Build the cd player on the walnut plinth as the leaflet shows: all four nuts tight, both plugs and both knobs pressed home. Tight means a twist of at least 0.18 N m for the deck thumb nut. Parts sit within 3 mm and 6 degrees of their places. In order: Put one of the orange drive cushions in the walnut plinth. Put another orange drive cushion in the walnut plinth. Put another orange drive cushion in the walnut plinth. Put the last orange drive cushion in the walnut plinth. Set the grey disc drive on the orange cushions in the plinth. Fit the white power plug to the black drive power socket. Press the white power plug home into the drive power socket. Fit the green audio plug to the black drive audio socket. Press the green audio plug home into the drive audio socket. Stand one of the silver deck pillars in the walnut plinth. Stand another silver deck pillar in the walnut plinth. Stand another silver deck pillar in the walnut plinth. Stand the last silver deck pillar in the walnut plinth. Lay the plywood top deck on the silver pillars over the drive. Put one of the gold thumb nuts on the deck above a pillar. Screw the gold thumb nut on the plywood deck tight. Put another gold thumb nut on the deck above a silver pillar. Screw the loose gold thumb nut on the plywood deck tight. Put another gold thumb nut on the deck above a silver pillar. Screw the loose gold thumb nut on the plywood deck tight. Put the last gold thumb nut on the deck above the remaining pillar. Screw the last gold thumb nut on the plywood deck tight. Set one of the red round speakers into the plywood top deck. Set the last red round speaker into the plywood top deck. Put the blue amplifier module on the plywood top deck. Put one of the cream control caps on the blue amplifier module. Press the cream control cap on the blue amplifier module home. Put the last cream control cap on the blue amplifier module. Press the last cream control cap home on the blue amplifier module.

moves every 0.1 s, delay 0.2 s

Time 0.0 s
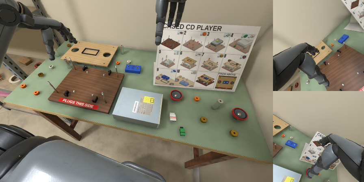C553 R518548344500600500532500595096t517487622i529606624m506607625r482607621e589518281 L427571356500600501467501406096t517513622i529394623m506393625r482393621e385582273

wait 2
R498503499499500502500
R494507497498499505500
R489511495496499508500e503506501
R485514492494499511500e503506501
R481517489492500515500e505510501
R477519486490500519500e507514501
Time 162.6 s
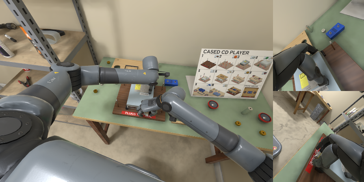C553 R512655328497599510400496508036t517520624i526573625m506573625r487540567e594603255 L521652373496596472486472405095t518510622i528402625m506393625r487460567e438580324

Lt500498500
hold
hold
hold
hold
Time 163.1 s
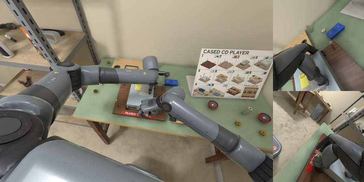C553 R512655328497599510400496508036t517520624i526573625m506573625r487540567e594603255 L521652373496596472486472405095t517510622i528402626m506393625r487460567e438580324

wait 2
R501499504t499503500i500496500m500496500
R501499507t499505500i499495500m500494500
R501499506i499494500
R500500503t500505500i500497500m500494500
Rt500504500i500499500m500494500
Rt500504500m500494500
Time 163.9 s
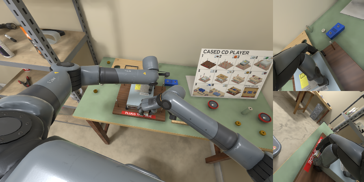C553 R512655330497599510400496508028t516524624i526570625m506568625r487540567e594603256 L521652373496596472486472405095t517510622i528402625m506393625r487460567e438580324

R501500500t500501499i500497499m500499499
Rt501504499i500494499m500497498r500500499
Rt501508497i499493498m500495497r500500497
Rt501510498
Ri499493499r500500497
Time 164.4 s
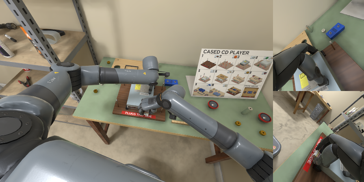C553 R512655330497599510400496508024t517527623i525569625m506565625r487540567e594603256 L521652373496596472486472405095t517510622i528402625m506393625r487460567e438580324

Rm500495498r500500497
Rr500500497
Rr500500497
Lt499498501
Rr500500497
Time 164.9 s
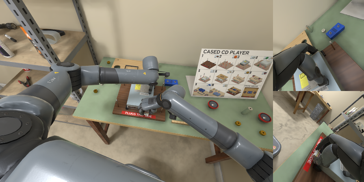C553 R512655330497599510400496508022t517528623i525568625m506565624r487540562e594603256 L521652373496596472486472405095t518510622i528402625m506393625r487460567e438580324

R500500499
Lt499498500
Rr500501498
hold
hold
Rr500502499 Lt500498500
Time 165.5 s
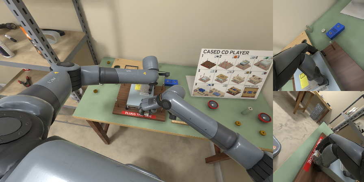C553 R512655330497599510400496508022t516527623i525568625m506564624r487541557e594603256 L521652373496596472486472405095t517510622i528402626m506393625r487460567e438580324

hold
hold
Lt500498501
hold
hold
hold
Lt500498500
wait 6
Rt501513497i499492498m500494498r500500501
Rt503524492i499486496m500488496r500499502
Rt505535485i498481493m500483492r500499501
hold
Rt504534486i498481493 Lt501498501
Rt504532487i499482494m500484493r500501499
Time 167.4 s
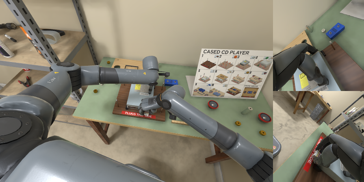C553 R512655330497599510400496508020t516528623i525567625m506564624r487542557e594603256 L521652373496596472486472405095t517509622i528402626m506393625r487460567e438580324

Rt504530488m500485494 Lt501498501
Rt504527490i499485495m500486495 Lt500498500
Rt503524492i499486496m500488495
Rt503522493i499487497m500489496
Rt503520494i499489497m500490496
Rt503517495i499490497m500491497
Rt502516495m500492497
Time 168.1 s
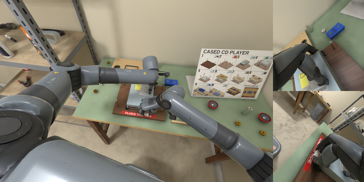C553 R512655330497599510400496508020t516528623i525567625m506564625r486543556e594603256 L521652373496596472486472405095t517509622i528402626m506393625r487460567e438580324

Rt502515496i499491497
Rt502518494i499490497m500491496
Rt503524492i499487496m500488495
Rt504527491i499485496m500487495
Rt504530489i499484495m500485494
hold
Rt504528490i499485495m500486494
Rt504526491i499486496m500488495
Rt503524492i499487496m500489495 Lt501499501
Rt503522493i499488497m500490496
Rt503521494i499489497
Rt503520494m500491496 Lt501498500
Rt503519494i499490497
Rt503518495m500491497
hold
Rt503521494i499489497m500490496 Lt500498501
hold
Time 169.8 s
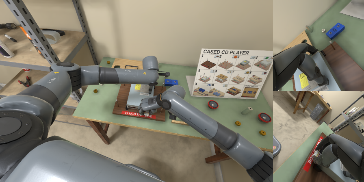C553 R512655330497599510400496508021t516528623i525566625m506564625r486543556e594603256 L521652373496596472486472405095t518510622i528403626m506393625r487460567e438580324

hold
Rt503520494 Lt500498500
hold
hold
hold
Lt500498501
hold
hold
Lt500498500
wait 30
R501500499500498500500
R502500500500497500500
R502500500500496500500
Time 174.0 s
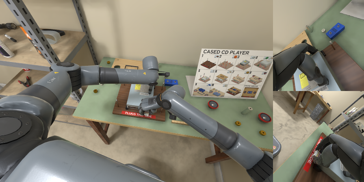C553 R512655330497599510400496508021t516528623i525566625m506563625r486543556e594603256 L521652373496596472486472405095t517509622i528402626m506393625r487460567e438580324

R502499500500496500500
hold
R501500500
R501500500
hold
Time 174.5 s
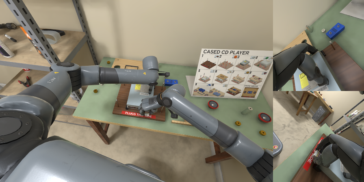C553 R513655330496599510400496502021t516528623i525567625m506564625r486543556e594602257 L521652373496596472486472405095t517509622i528402625m506393625r487460567e438580324

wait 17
Rt502517495i499491498m500491497
Rt501508498i500496499m500496499
Rt500499500i500501500m500501500
hold
Rt500498500i500501500m500501500
Rt500498500i500502500m500502500
Rt500496500i500504500m500503500
Rt500494500i501506499m500509499r500498504
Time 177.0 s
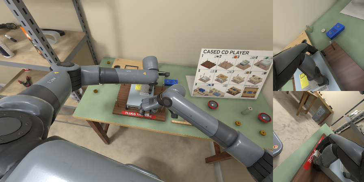C553 R513655330496599510400496502025t516526624i525569625m506566625r486543556e594602257 L521652373496596472486472405095t517509622i528402625m506393625r487460567e438580324

Rt500496500i500504499m500507499r500497506
Ri500501500m500504500r500498507
Rr500499506
Rm500499500r500500504 L499501498
Rr500500503
